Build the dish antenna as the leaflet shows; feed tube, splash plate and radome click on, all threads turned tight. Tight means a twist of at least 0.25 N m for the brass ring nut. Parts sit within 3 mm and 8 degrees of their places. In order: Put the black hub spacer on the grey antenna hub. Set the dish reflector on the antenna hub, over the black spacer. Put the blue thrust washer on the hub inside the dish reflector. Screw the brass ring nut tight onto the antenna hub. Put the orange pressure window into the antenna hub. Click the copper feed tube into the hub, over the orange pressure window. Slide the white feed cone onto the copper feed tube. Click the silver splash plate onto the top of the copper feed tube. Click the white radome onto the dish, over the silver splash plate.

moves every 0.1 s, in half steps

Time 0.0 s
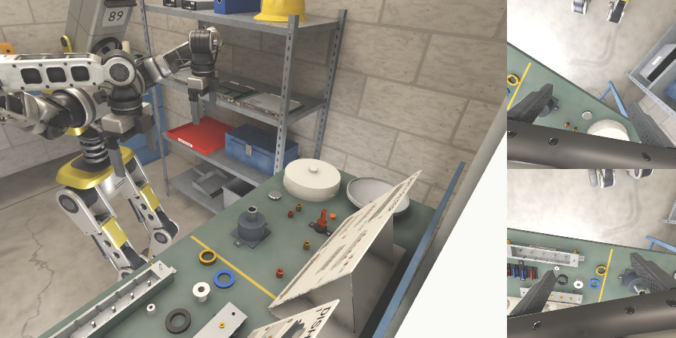C533 R432598403500600500530500595110e364546381 L463597473500600500530500595110e460554544

hold
hold
R498500496
R496498492500502500500
R492496486500506498500
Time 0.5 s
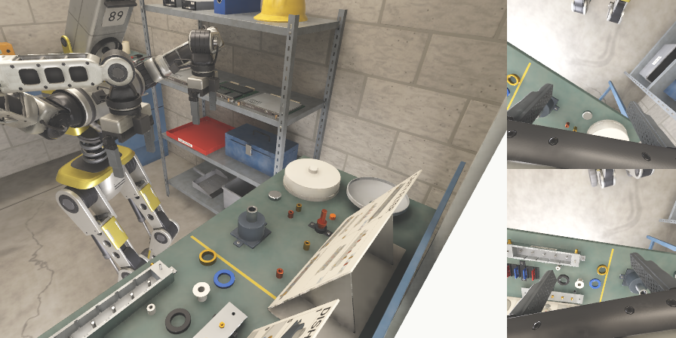C533 R432597402500600500531500595110e363546381 L463597473500600500530500595110e460554544

R487496480500508498500e478502499
R483496475500508498500e472502499
R481496471500510496500e470506497
R479496469500512496500e466510493
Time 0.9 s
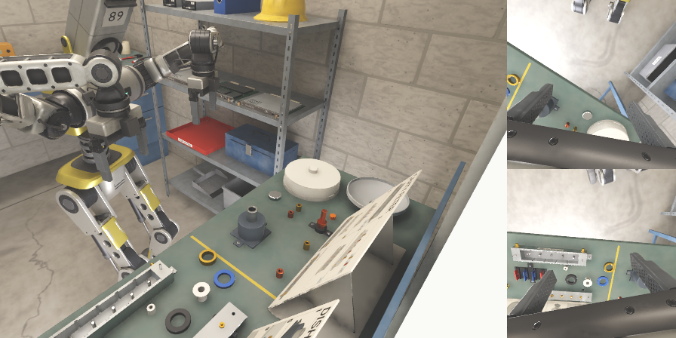C533 R428597396503600500538499592110e357547380 L463597473500600500530500595110e460555544

R475498467502512496500e462512493
R471500465504512496500e458516493
R469502465504514496500e458522493
R467504465504514496500e458526493
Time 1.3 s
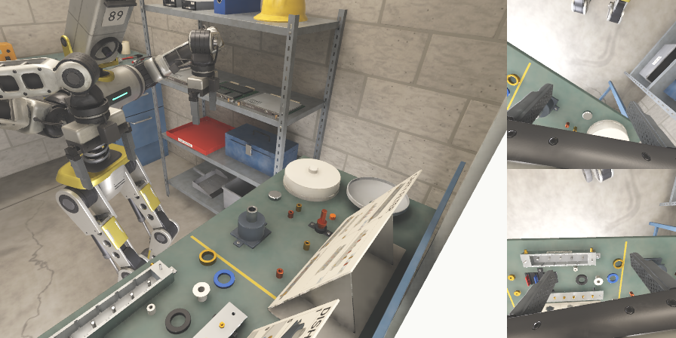C533 R422597389506600503547495588110e348551379 L463597473500600500530500595110e460554544

R467508467506512496500e458532491
R467512473510512496500e460536491
R469518477510510496500e462540491
R473522481510508496500e468546489
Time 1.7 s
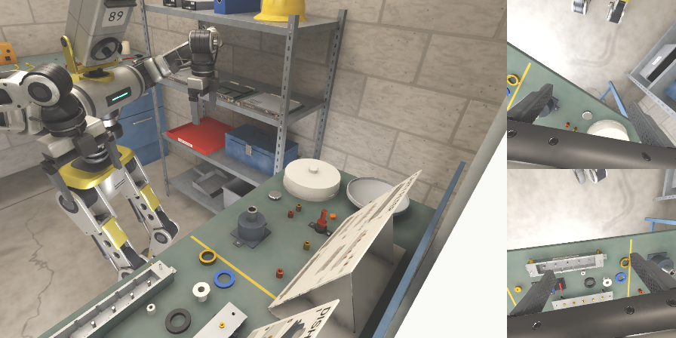C533 R416599384510599508553488584110e339559377 L463597473500600500530500595110e460555544

R478524487512506496500e474548489
R482528495514504496500
R488530500514500498500
R494532506512498498500e496550488
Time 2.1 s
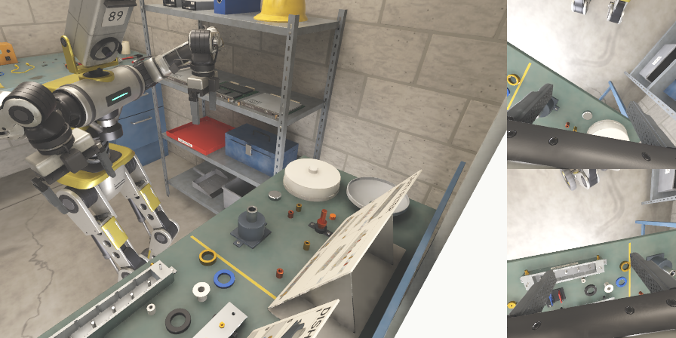C533 R412605382514598517554478581110e335570374 L463597473500600500530500595110e460554544

R500530514512494498500e502556486
R507530520512492498500e511560484
R513528524510488498500e519552485
R519524531508486498500e527544485
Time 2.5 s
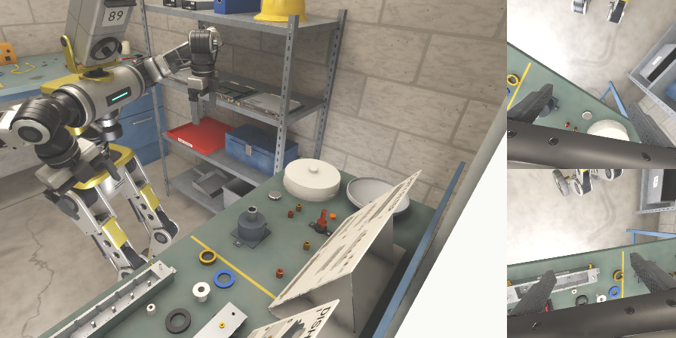C533 R413612387514595527548469582110e337581371 L463597473500600500530500595110e460554544

R521520535506484498500e533540485
R523516535504482498500e540534487
R525514537500480500500e544526488 Le500500500
R525508537498478500500e548518490
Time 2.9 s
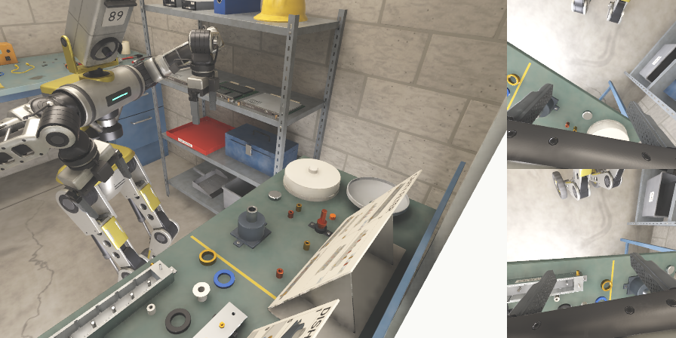C533 R418615393512594531538467586110e344589369 L463597473500600500530500595110e460554544

R527504541494476500500e554510490 Le500500500
R525502539492478500500e552504490
R521500533492480500500e548498494
R519498529490480500500e546490496 Le500500500
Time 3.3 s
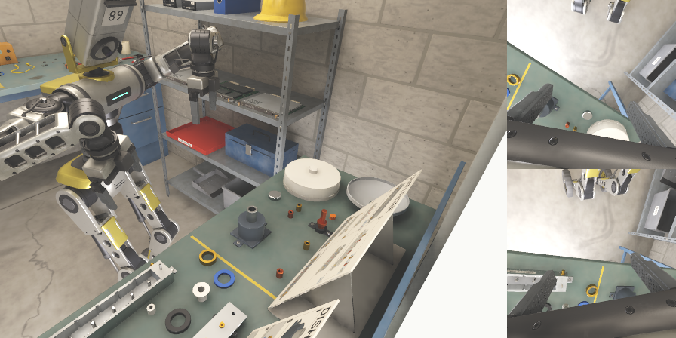C533 R423616402506596528523472593110e355590367 L463597473500600500530500595110e460554544

R517496525486480500500e544482498 Le500502498
R515494523486482500500e542480503
R513492520486486500500e536478503
R511492516486488500500e530476503
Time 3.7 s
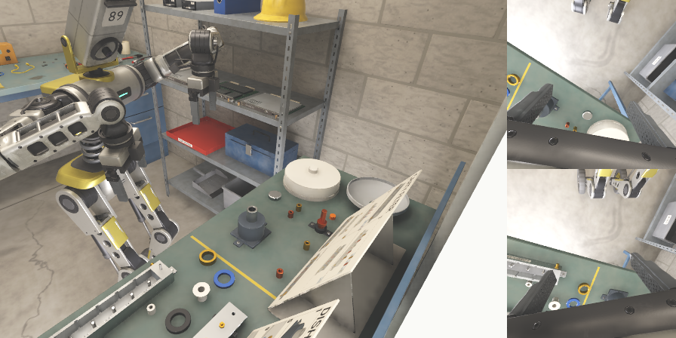C533 R426615407503598518511482598110e364586367 L463597473500600500530500595110e460554544

R508492512486488500500e528474505
R508492510486488502500e528476505
R506492508486490500500e522478505
R504494506488494500500e516476505
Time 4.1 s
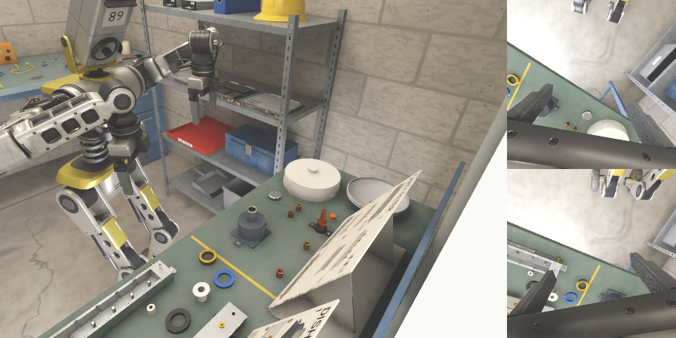C533 R428613409501600506502494600110e370581368 L463597473500600500530500595110e460555544

R502496504490494500500
R502496502492496500500
R502496500494496500500e508488504
R502496500496498500500e502488502
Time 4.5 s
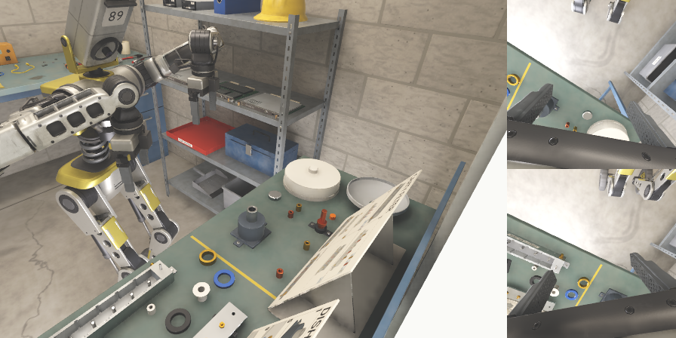C533 R429612409500600501499499600110e372578369 L463597473500600500530500595110e460554544

hold
hold
hold
B503500497
B511500489
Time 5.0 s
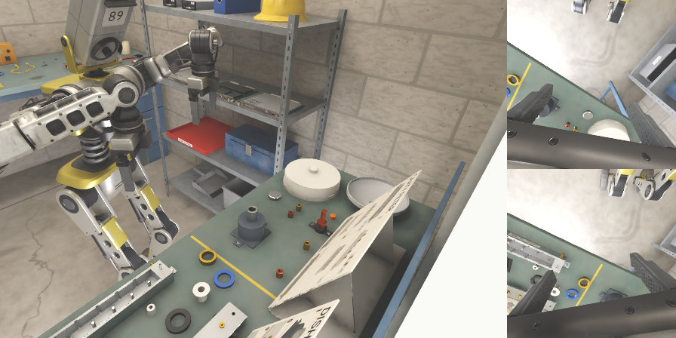C533 R429612409500600500500500600110e372577369 L463597472500600500531500595110e460555544

B524499476
B538499462
L504502496 B550498451
R502502498 L502502496 B558497443
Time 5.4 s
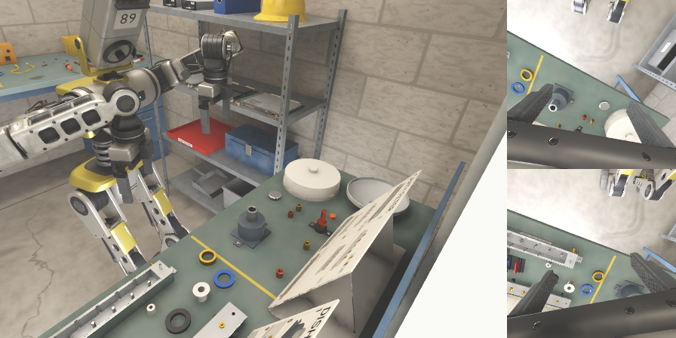C533 R434612396500600500512500599110e373577364 L476597455500600500542500591110e478554529

B562497439
B562497437
R498500498 B560496440
B554497445
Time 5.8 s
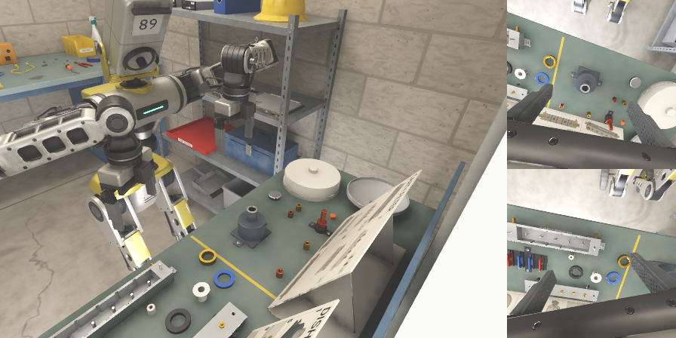C533 R438612374500600500529500596110e372577354 L490597425500600500558500582110e506554497

B545498454
R500498502 B534499465
R500498504 L498498504 B521499478
B508499491
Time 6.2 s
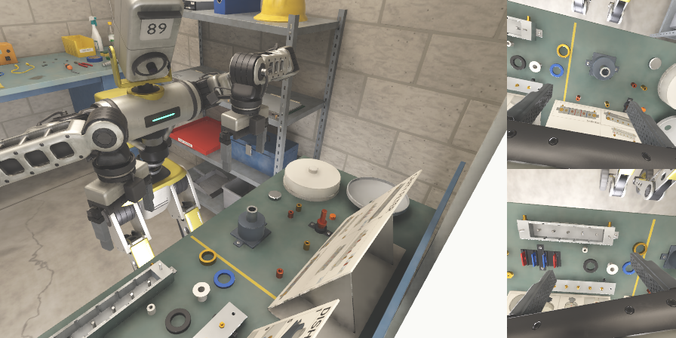C533 R439612363500600501538499592110e371577349 L495597409500600500565500576110e520554476

L498498504
hold
hold
hold
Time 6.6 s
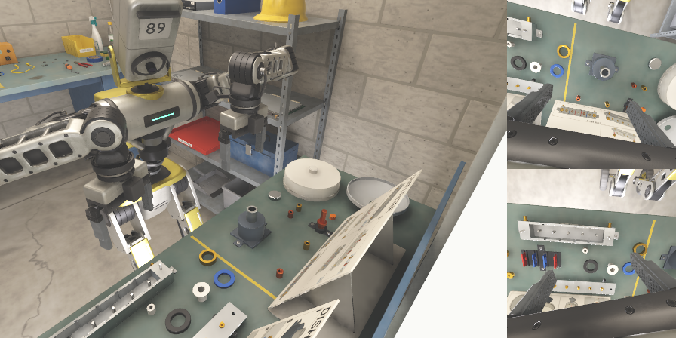C533 R438612364500600500538500592110e371577349 L495597410500600500565500576110e519554476

R502500500
hold
hold
hold
hold
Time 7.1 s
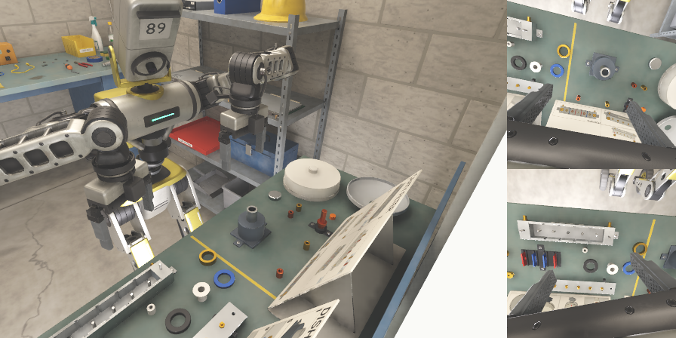C533 R439612364500600500538500592110e371577349 L495597409500600500565500576110e520554476

R508516494500508500460 L522512511500506500460
R518532487500518500500 L545526524500514500460
R527546483500526500500 L567538538500518500460
R531554481500532500500 L578544543500522500460
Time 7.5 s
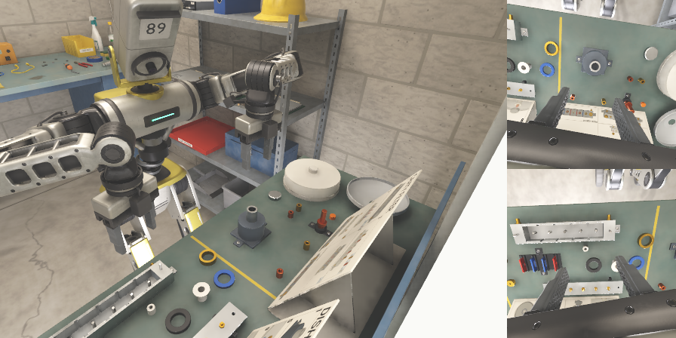C533 R443619361500600500551500586070e373579348 L505603415500600500572500569049e524559482

R531560479500534500500 L584548545500524500461
R531560477500534500500 L584548545500524500500e526532559
R533560477500534500500 L584548545500524500500
R531560479500534500500 L582546547500524500500
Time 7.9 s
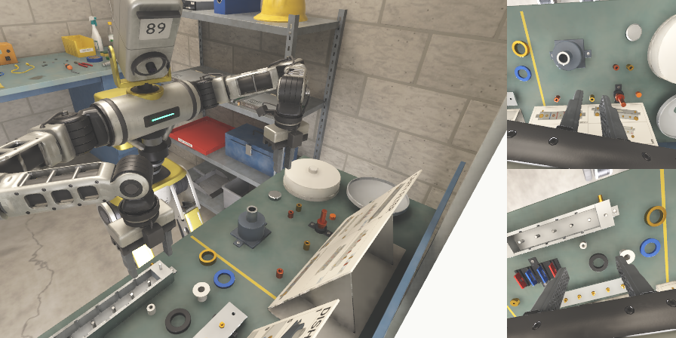C533 R449631357500600501569500572070e378582347 L521612424500600500583501556026e531567495

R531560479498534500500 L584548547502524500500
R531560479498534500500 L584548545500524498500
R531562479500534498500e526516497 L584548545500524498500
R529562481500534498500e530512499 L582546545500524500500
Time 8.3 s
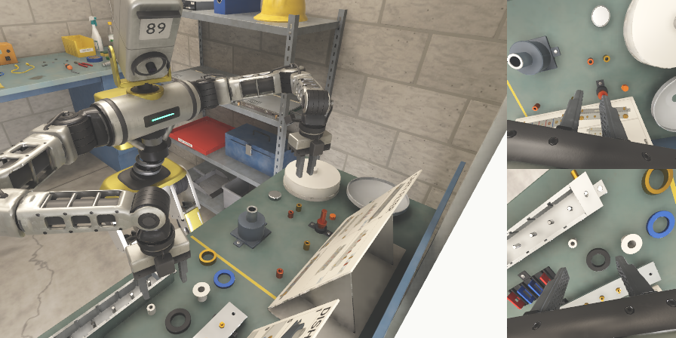C533 R456646352500600500587500550070e384586346 L541624435500600500592500539026e533575505

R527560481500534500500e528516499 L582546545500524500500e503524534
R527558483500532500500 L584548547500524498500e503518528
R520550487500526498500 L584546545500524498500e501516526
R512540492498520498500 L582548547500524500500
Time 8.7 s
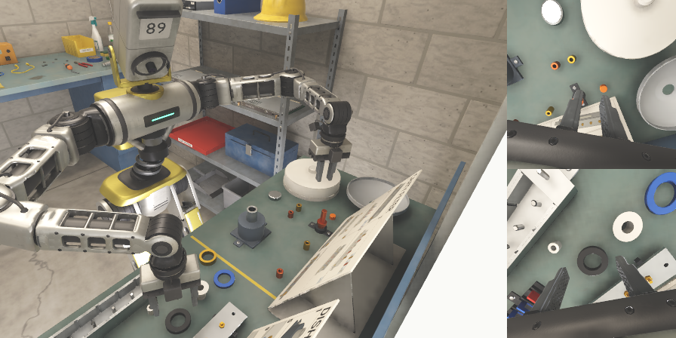C533 R461657349500600500595500530070e390590346 L559634444500600500598500522026e534580512

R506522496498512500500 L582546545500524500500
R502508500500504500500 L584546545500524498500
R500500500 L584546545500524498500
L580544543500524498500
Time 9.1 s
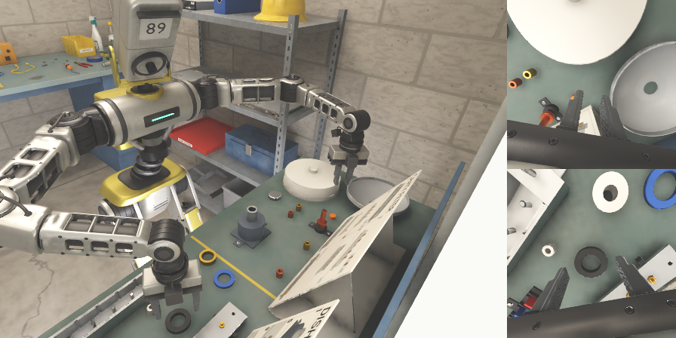C533 R462659348500600500596500526070e391591346 L577644454500600500600500505026e534585513

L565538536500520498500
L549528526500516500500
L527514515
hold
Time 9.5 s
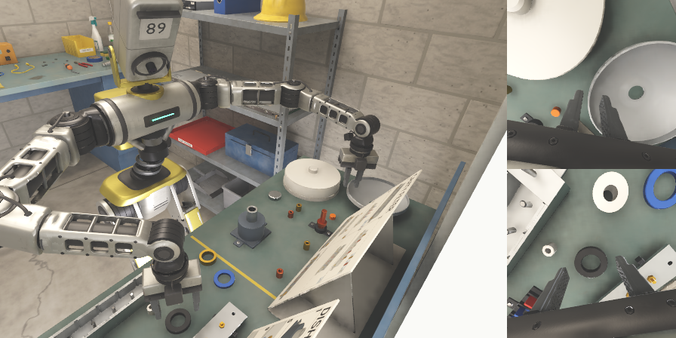C533 R462659348500600500596500527070e391591346 L585649459499600500600501495026e535588510

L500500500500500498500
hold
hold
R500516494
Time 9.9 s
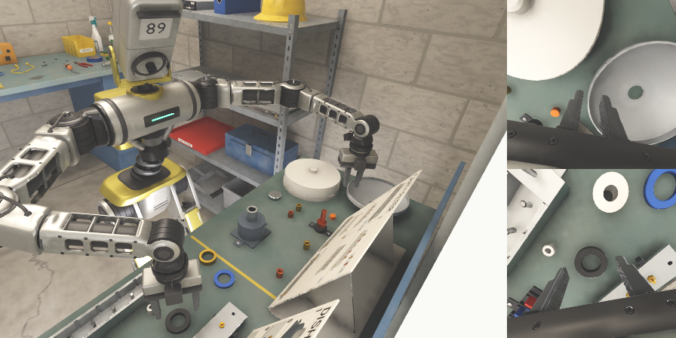C533 R462659348500600500596500527070e391591346 L585649459500600500600500495026e535588511

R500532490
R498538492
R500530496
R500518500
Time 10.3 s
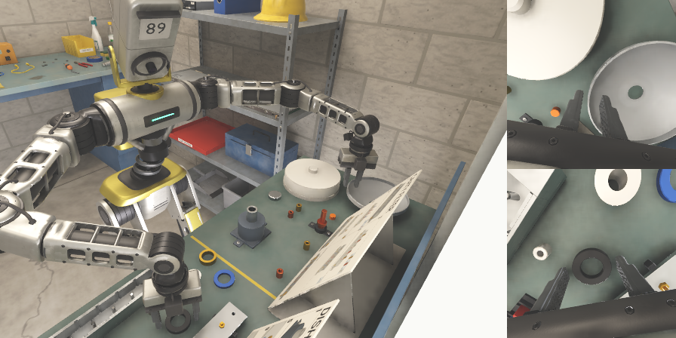C533 R461666347500600500596500527070e391594346 L585649459500600500600500495026e535588511

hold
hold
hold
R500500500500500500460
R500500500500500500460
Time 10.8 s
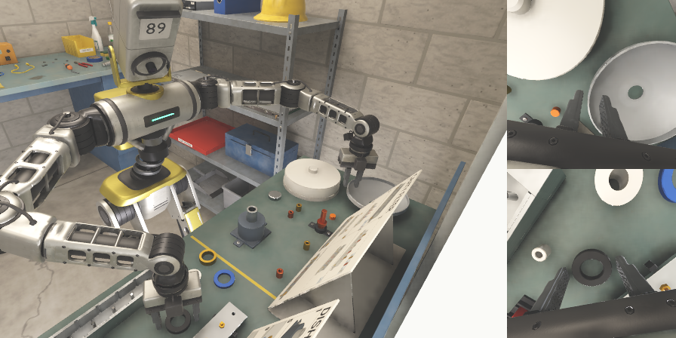C533 R461667347500600500596500527056e391594346 L585649459500600500600500495026e535588511

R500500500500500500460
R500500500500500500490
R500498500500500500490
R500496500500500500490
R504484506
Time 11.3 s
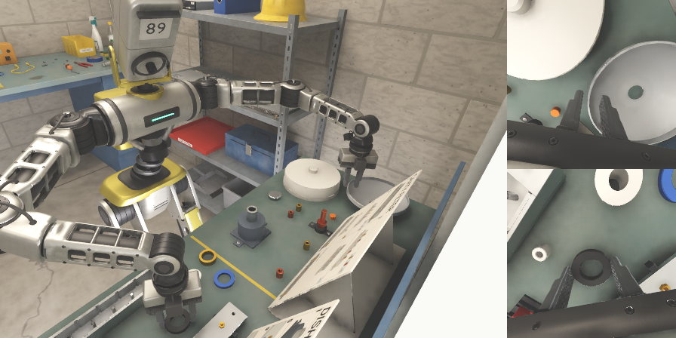C533 R461666347500600500596500527054e391594346 L585649459500600500600500495026e535588511

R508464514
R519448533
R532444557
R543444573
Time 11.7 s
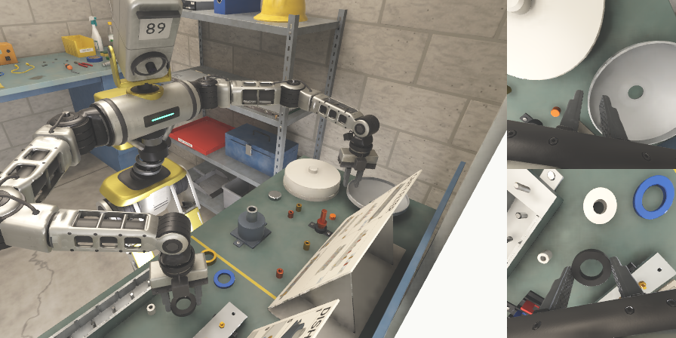C533 R466657354500600500596500527054e394591346 L585649459500600500600500495026e535588511

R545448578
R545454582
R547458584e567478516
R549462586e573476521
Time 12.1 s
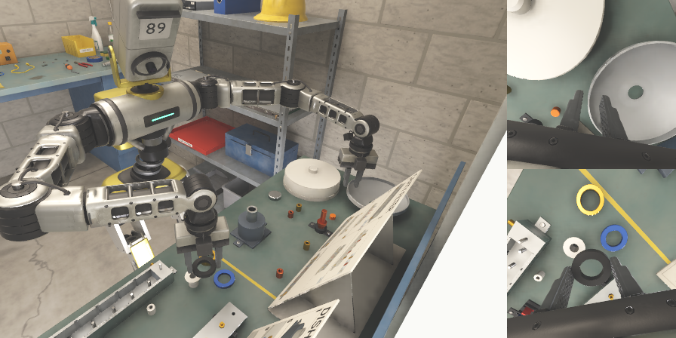C533 R475646371500600500596500527054e407587348 L585649459500600500600500495026e535588511

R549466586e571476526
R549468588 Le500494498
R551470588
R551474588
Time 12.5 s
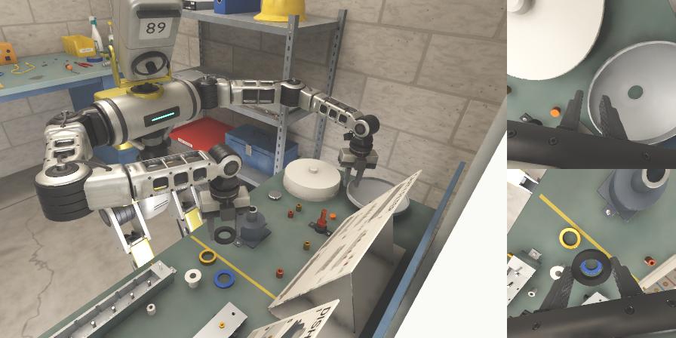C533 R486639390500600500596500527054e423582355 L585649459500600500600500495026e535587510

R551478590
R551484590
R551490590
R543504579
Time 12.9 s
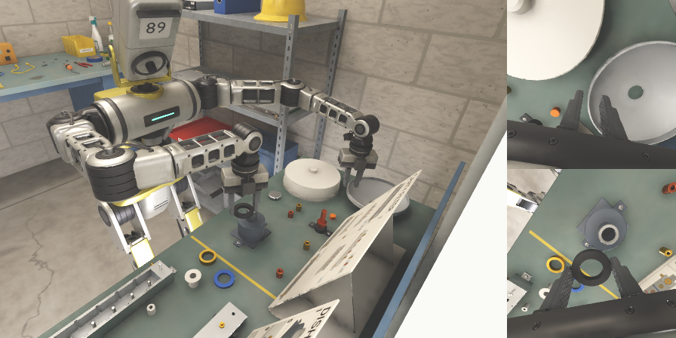C533 R497636409500600500596500527054e439580367 L585649459500600500600500495026e535587510

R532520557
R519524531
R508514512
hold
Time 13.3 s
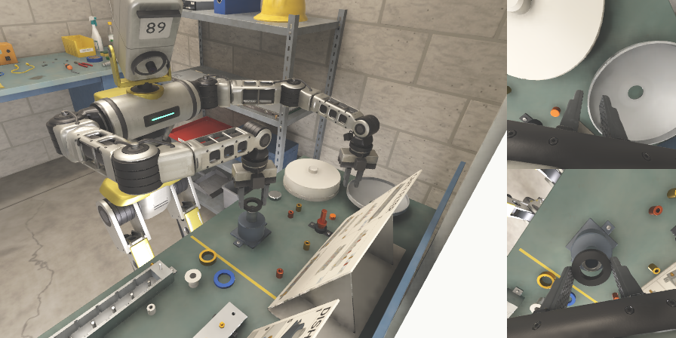C533 R502639418500600500596500527054e445582373 L585649459500600500600500495026e535587510

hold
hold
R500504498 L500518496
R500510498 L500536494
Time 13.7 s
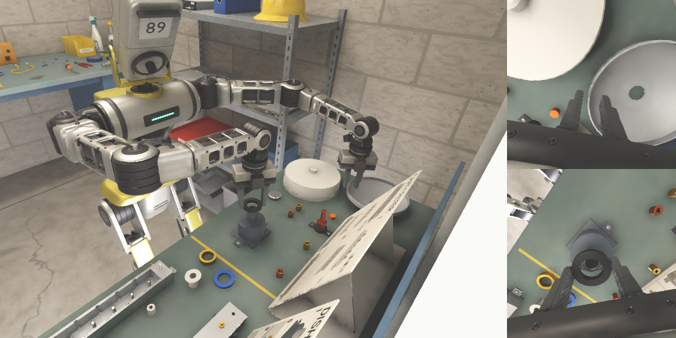C533 R502640418500600500596500527054e445582373 L585650459500600500600500495026e535588510

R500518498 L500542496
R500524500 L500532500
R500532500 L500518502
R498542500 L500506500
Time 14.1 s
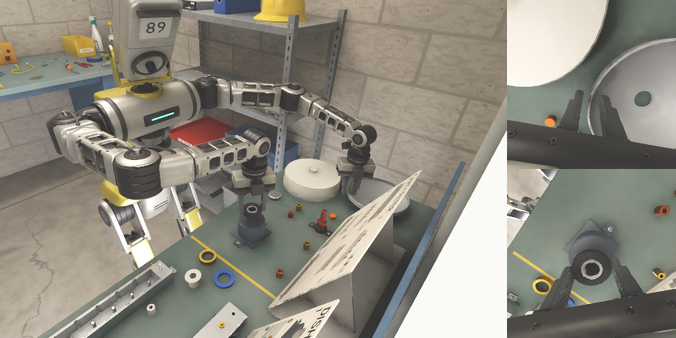C533 R502646418500600500596500527054e445585373 L585657459500600500600500495026e535591509

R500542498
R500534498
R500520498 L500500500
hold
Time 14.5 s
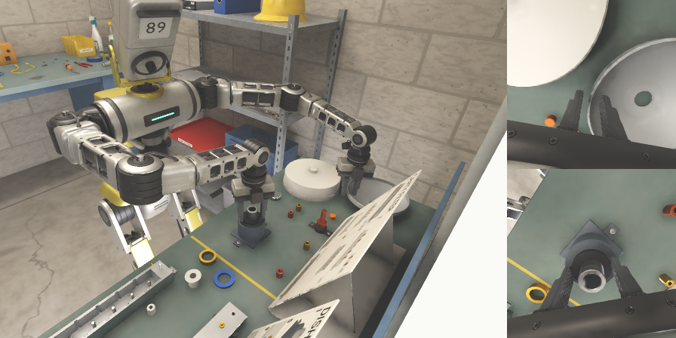C533 R502651418500600500596500527054e446588373 L585657459500600500600500495026e535591509

hold
R500502498500500500515 L500500500500500500474
hold
hold
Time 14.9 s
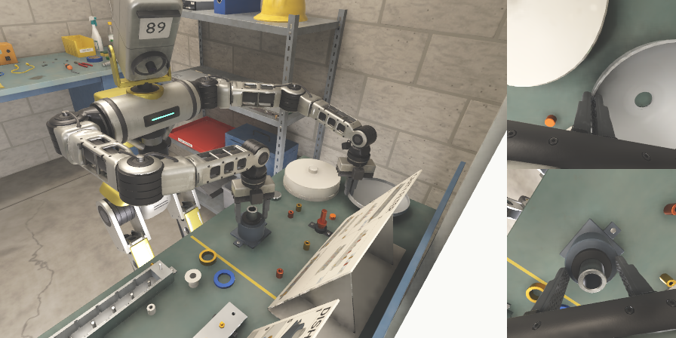C533 R502652417500600500596500527069e446588373 L585657459500600500600500495004e535591509

hold
R500484500
R498456498 L500496500
R490432486 L496482502500506500500
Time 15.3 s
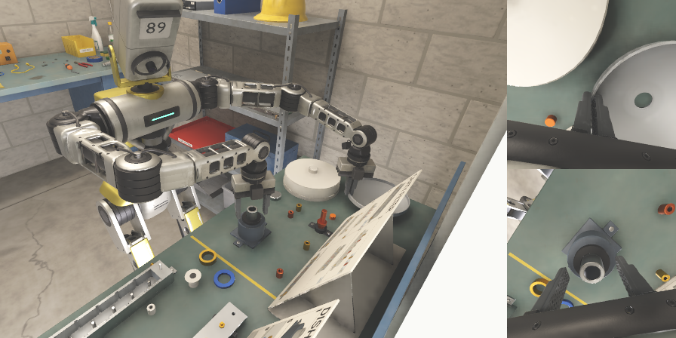C533 R502648417501600500596500527069e445586372 L585657459500600500600500496004e535591509

R477420467 L488458504500514500500
R462424447 L468436511500522498500
R449440430 L443426522500530498500
R443460418 L421430529500536498500e483468581
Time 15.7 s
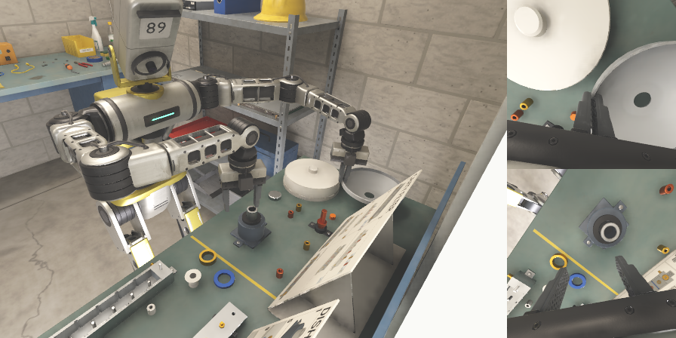C533 R493631404501600500596499527069e436579364 L576644462500600500597500477004e534587518

R441478414500500502500 L409440527500538498500
R439490410 L401450524500538500500
R439498410 L399456518500538500500
R439504410 L394460510500540500500
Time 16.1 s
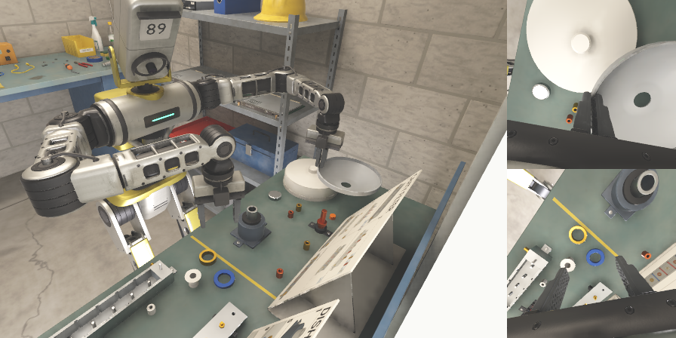C533 R482629388500600500596500527069e418579353 L558635467500600500589500454004e529583533

R439510410e413508467 L392464502500540500500
R439514410e415504475 L392468492500538500500
R439518412 L391472482500538500500
R441520412 L393476472498538500500
